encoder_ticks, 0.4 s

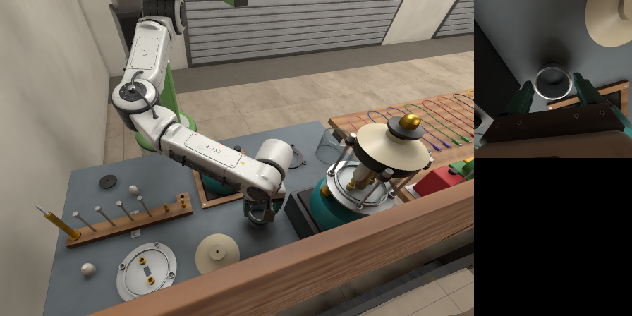R joints 39 76 -94 70 -102 82 58, 892 -2 52, 0 0 -100, -43 -90 0, 80. Torso joints 441. Base. Camera 1107 -257 637, -54 39 -75, 55 83 4
2494,2916,979,2845,893,2980,2707,80,441,0,0,2048

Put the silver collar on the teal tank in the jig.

2492,2912,975,2840,889,2974,2705,74,441,0,0,2048
